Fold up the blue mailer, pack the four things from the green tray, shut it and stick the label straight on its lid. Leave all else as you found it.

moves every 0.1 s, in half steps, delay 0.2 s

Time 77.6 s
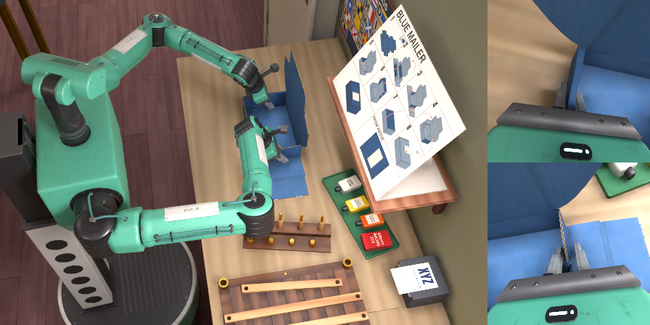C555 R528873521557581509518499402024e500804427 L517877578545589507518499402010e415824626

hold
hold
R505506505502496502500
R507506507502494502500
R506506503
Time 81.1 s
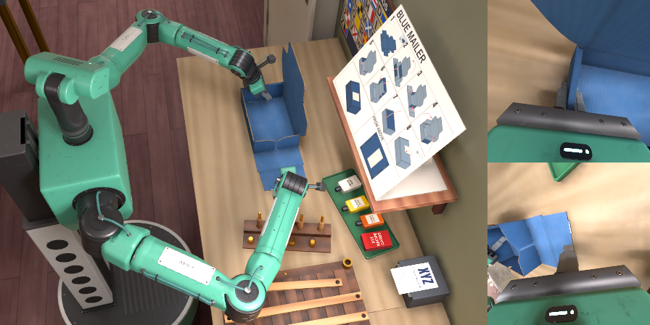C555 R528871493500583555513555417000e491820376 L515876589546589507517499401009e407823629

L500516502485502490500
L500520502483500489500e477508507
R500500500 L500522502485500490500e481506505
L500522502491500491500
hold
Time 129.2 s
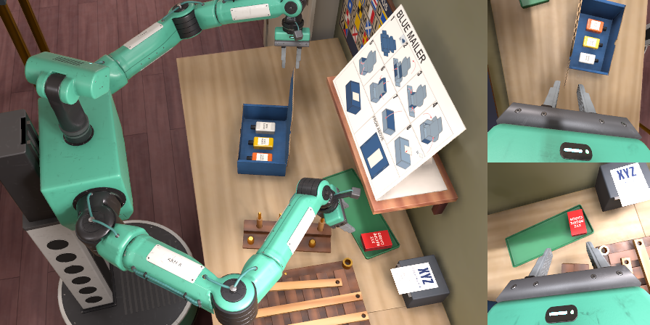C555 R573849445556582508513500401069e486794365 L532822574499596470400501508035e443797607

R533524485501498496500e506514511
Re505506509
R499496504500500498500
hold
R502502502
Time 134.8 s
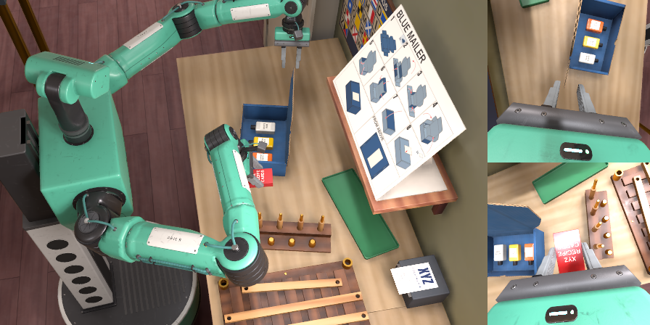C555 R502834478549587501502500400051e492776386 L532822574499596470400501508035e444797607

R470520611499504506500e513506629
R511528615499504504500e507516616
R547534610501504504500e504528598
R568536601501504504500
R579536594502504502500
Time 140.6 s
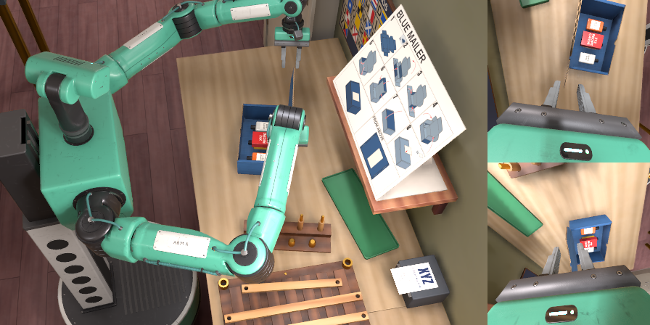C555 R525818490505596528400503508035e495787387 L532822574499596470400501508035e443797607

R495510505500498500500 L497508493
R495522509500496500500 L496520489500502498500
R496530512 L496528489
R499532510 L497530490
R499532508 L498530488
R499526506502500500500 L497526490
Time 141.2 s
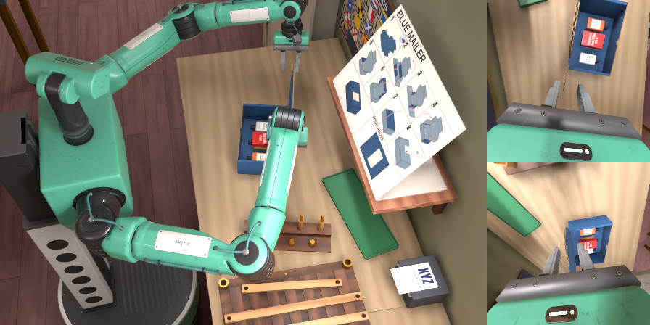C555 R524823492505596528400503506035e496789389 L531826573499596471400502509035e443799607

R497514504 L497516493
hold
hold
R498498498500500500465 L498496498500500500465
hold
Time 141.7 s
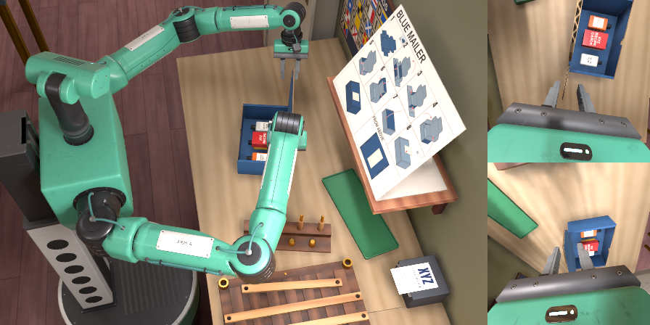C555 R525829494504596529400503506035e496792389 L531832571499596470400502509035e443803608

hold
hold
hold
hold
R488500500500514498500 L492498499500488498500e493498507
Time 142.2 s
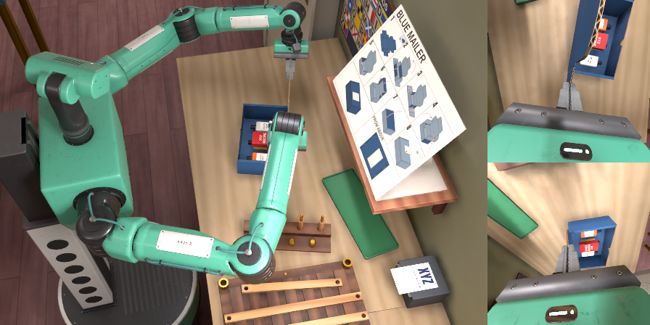C555 R525829494504596529400502506001e496792389 L531832571500595470400502509002e443802608

R482500501500528498500 L486498500500472498500e481498519
R483500504501540504500 L486498498501460504500
R489498504500550512500 L492498497502450514500
R493498507499558518500 L497498492503442519500
R494496511497562520500 L496494489505438519500
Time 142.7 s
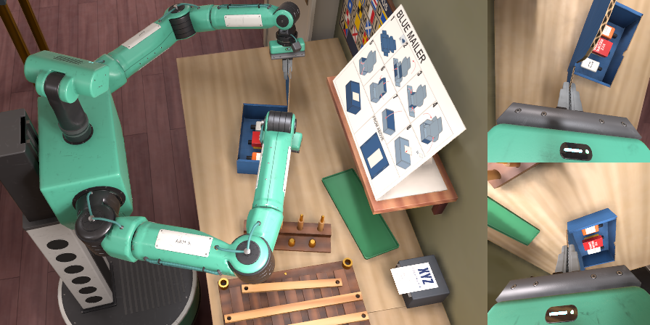C555 R522829495509596528405500530001e496790389 L529832571505595470401501486002e439802612

R487496516496564514500e503476535 L488496486506436513500e498488502
R479496519493564505500 L482496485507436505500e488488510
R477498521492564501500 L478496483508436501500e486492512
R480498523492564501500 L481496481508436501500e489490508
R484498526492564501500 L485496480508436501500
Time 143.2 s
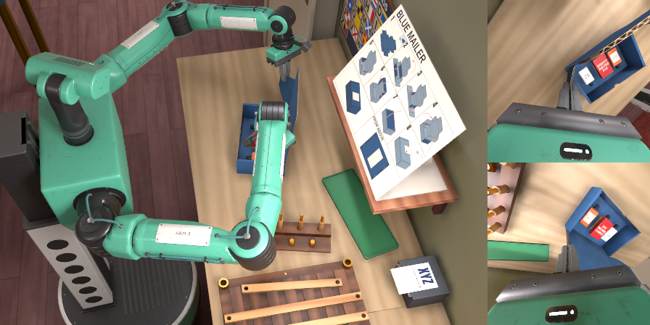C555 R519828499513597519438493578001e496785395 L527832568510597479426493433002e437800613

R488498527494562501500 L487496478506438501500
R492498525494558501500 L491496476506440503500
R495500523494554501500 L491496476506446501500
R493500521496544497500 L491498480504456499500
R487504516497532492500 L488500486501468492500
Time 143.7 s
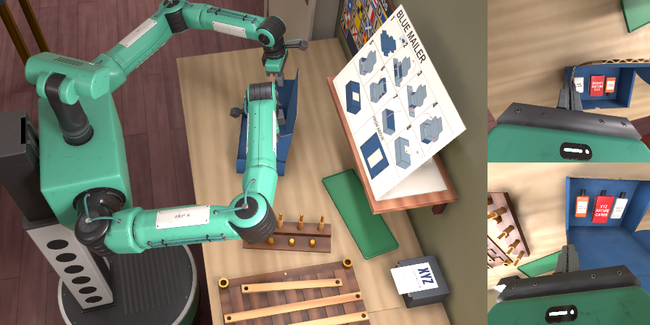C555 R516827506519598503493499600001e496778410 L524831563519598494477499403002e435798614

R476508509497516479500 L479504493499482482500
R463516505497504467500 L468510497498494469500e448514541
R453524503496500457500 L457520502498500459500
R449532505495498451500e488470541 L455526505497500451500
R451538505496498447500e485472558 L457534506497500449500
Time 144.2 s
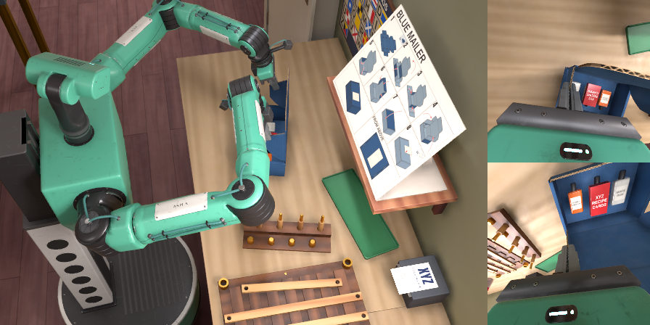C555 R510830509538592495514500599001e495772418 L518833561539592499498500400002e428799619

R455542504495498449500 L461538504499500449500
R462542500497498451500 L465540503499500451500
R467540501498500455500 L473538502500498458500
R476534500497500463500 L480534501501498466500
R482526499498500473500 L486526500502498474500
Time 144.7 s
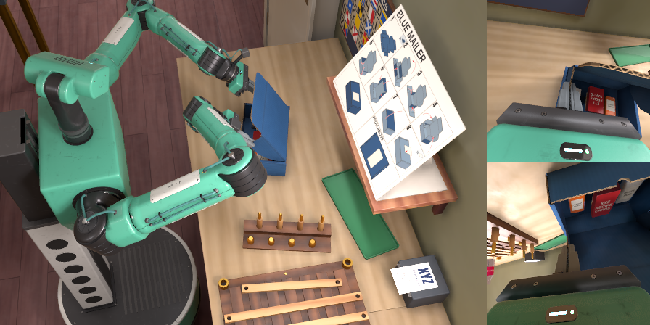C555 R499841510577563492512497599001e491767435 L507842562578562494495496400002e403811633

R488514498498500486500 L494516499504498486500
hold
R498496498500498500500
hold
hold
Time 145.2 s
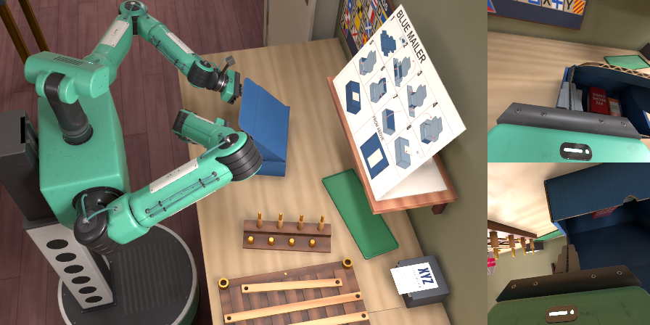C555 R496846510587549491512497599001e488770448 L504847562588548492494495400002e393817634

L498498498500500500500
hold
R496498499
hold
L498498498500500500500
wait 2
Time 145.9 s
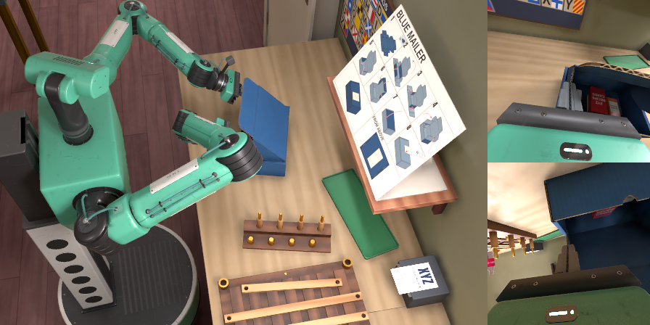C555 R496846510587549491512497599001e488770447 L504847562588548492494494400002e393817635

hold
L498498498502500500521
hold
hold
hold
hold
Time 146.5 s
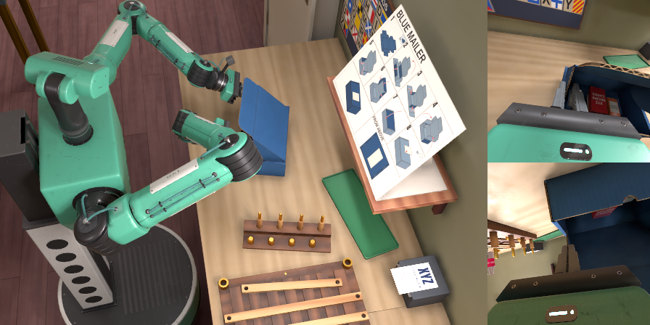C555 R496846510587549491512497599001e488770447 L504847562587548492493494400023e393817635

L488490500502496500500
L467482501504496501500
L452474509506500501500
L446470520508506503500
L458466536519520507500
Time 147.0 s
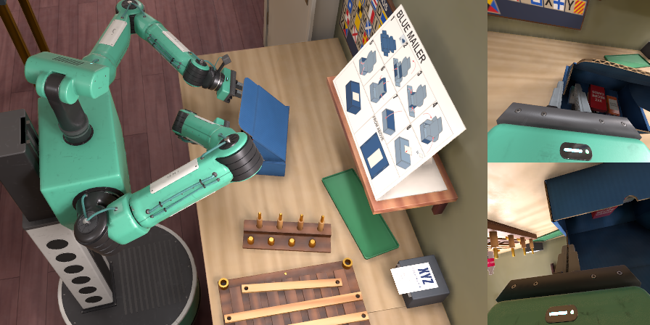C555 R496846511587549491512497599001e488770448 L500844562587548494495496400023e391816635

L480462554532534513500
L499446546540542516537
L514424514542546514500
L522410487542548514500
L526406477544548517500e578456489
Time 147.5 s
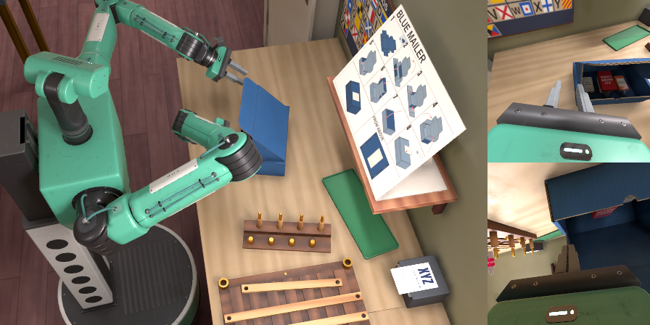C555 R496846511587549491512497599001e488770447 L494833574580559486468521407042e375808637

L522418461544548517500e587448485
L518440436544548517500e603452475
L514470417544548515500e608462467
L512496407544548515500e607460459
L506512404544546515500
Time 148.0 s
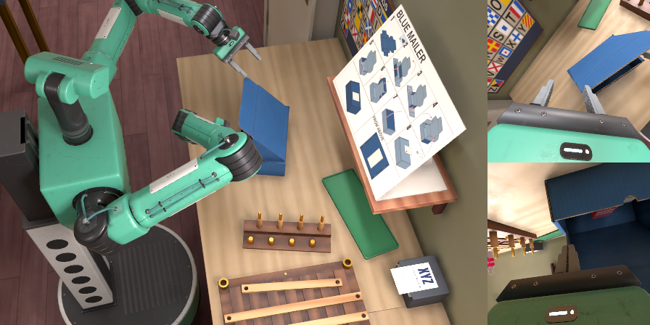C555 R496846511587549491512497599001e488770447 L500813563562576481429545446060e396796634

L504516402544546515500
L505516410540542514500
L503512426533534511500
L495514453521522507500
L481520481510510503500
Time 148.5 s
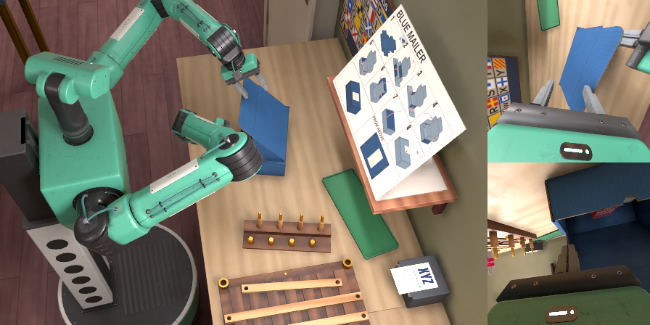C555 R496846511587549491512497599001e488769448 L502816538544589493410544500060e425786620

L472526498
L473530502
L478534501e488512512
L482540499
L488542498
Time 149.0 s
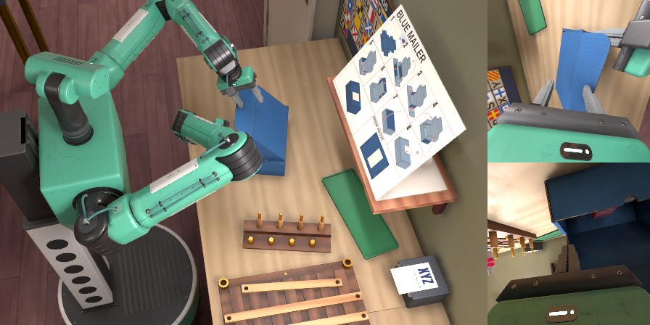C555 R496846511587548491511497599001e488770448 L498823535542591496410543510060e429786617

L496542499
L498530500
L498516500
hold
hold
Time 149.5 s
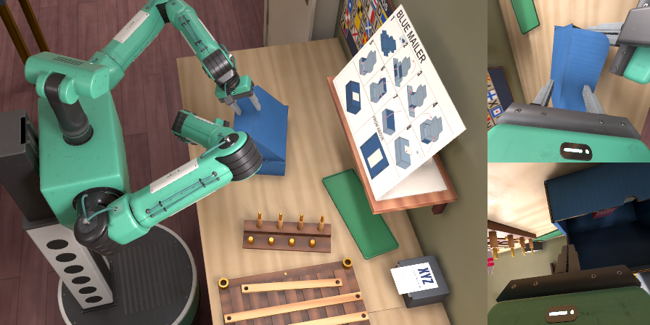C555 R496847511587548492511497599001e488770448 L496832535542591495410542510060e428789619

hold
R498498498500500500500
hold
hold
hold
R498498498500500500500
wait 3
R498498498500500500521
hold
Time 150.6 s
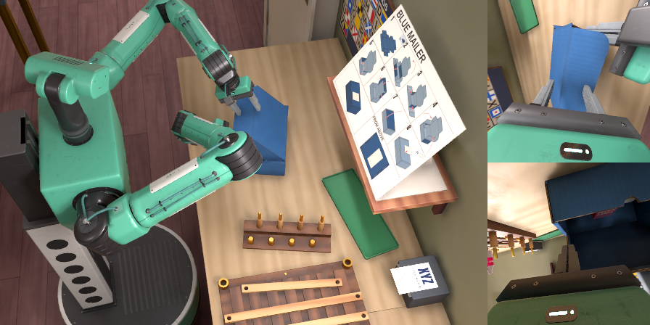C555 R496847511587548491511498599001e488770448 L496832535542591495410542510060e428790619

hold
hold
R494496497502500500500
R478484501504502503500
R460472498503502505500e485474508
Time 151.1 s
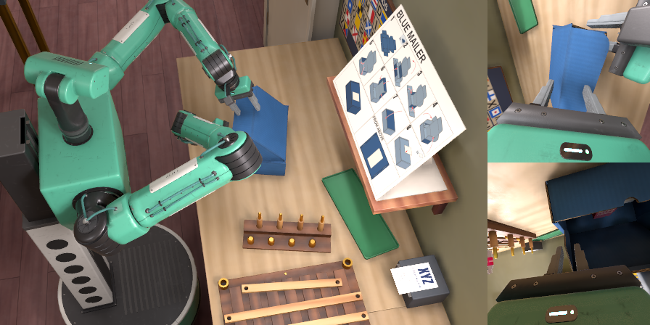C555 R496847511587548492511498599022e488770448 L496832535541591495410542510060e428790619

R454470483504498511500e490466486
R461478462507496519500
R486498431513492534500
R509516408517488549540e542516312
R541524411520486557540e524522281
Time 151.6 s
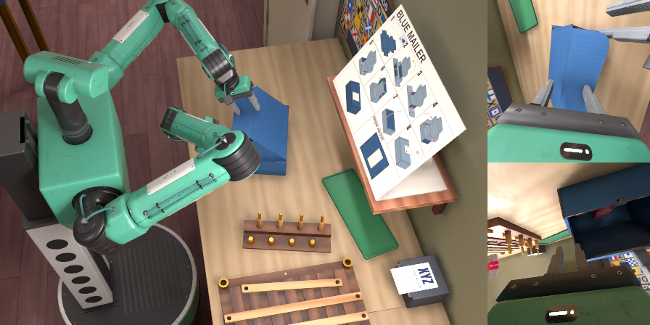C555 R486841506581558496510494599022e487764444 L495832535541591495409541510060e428789618

R567524431522486560539e503540284
R587524458522486560500e494568319
R604524479521486562500
R613524488521486562500
R613522490522484560500
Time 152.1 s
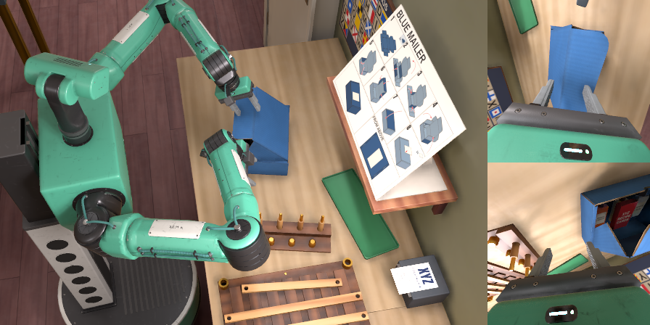C555 R503848488538591518504479598070e492774391 L496832535541591496410542510060e428790619

R608528508520486556500
R598532533519488551500
R568536575513490534500
R530536612
R504534636
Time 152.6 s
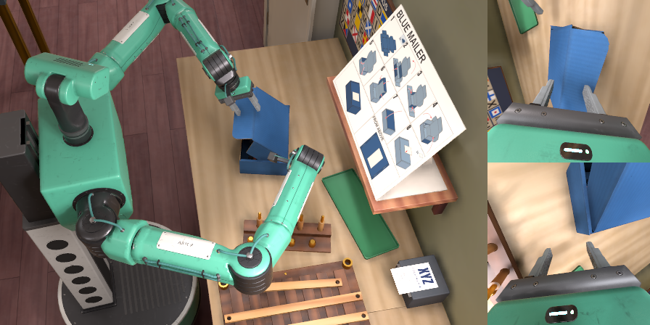C555 R533856491485591538509463592070e496796386 L496832535541591496410542510060e428790619

R492534640498500498500
R490530624
R490524598
R491512561
R493504523
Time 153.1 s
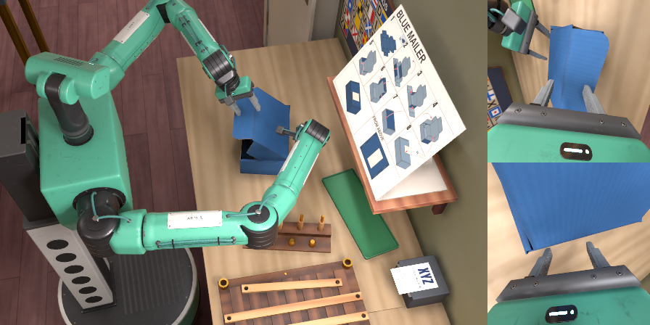C555 R535865525482590539509462592070e501805419 L496832535541591495410542509060e428790619

hold
hold
R491496505500498500500 L496516499500496498500
R484492510500496500500 L494530499500492498500
R489494506500496500500 L498536500
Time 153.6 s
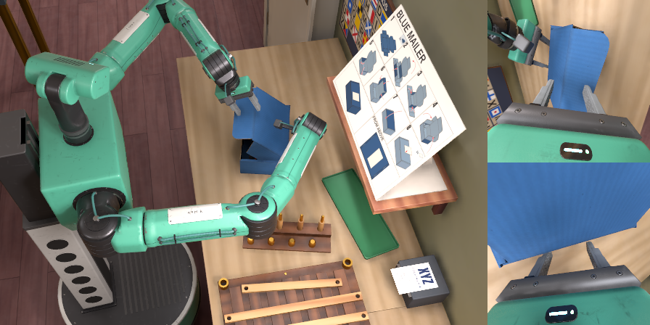C555 R534866530482591538508463592070e500806427 L496832535542591496410542509060e428790619

R492498501 L507534497500498500500
L510536497
L514536498
L515532496
L514528498
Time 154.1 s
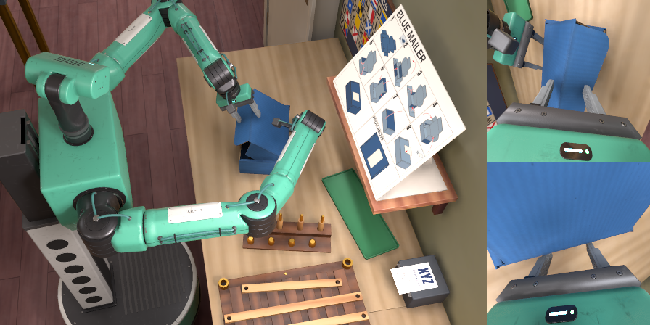C555 R533866532482591538506463593070e500806428 L496842535541591497409541506060e429794619

L512524498
L512520498
L510516497
L507516497
L502516498
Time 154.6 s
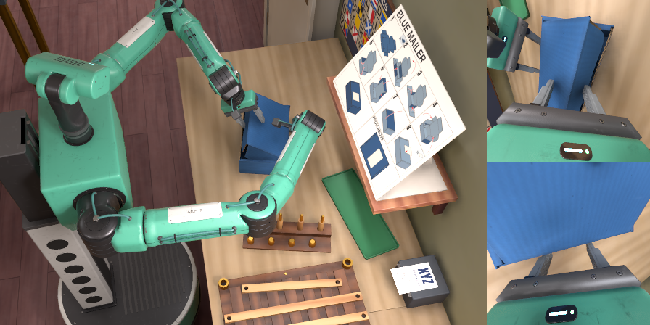C555 R533866532482591538506463593070e500806428 L500848535541591497409542506060e430798618

L498516498e502504498
L496520497
L496522497
L496520499
L496518499
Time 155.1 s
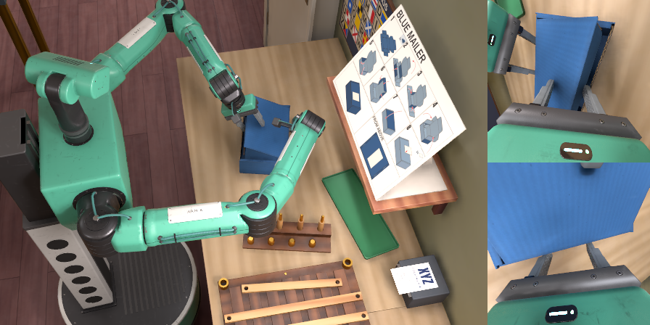C555 R533866532482591538506463593070e500806428 L499853535541591497409542506060e431799618

L496514497
L498508498
hold
hold
L490502499502500516508
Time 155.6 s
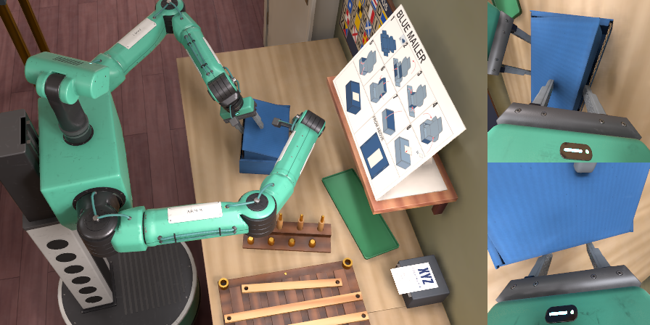C555 R533866532482591538506463593070e500806428 L499856535543590497410543506061e430801618

L480500499501502533500
R496498499 L482500497502502539500
L484504498502500539500
L488506496503500535500
L490510497501500533500
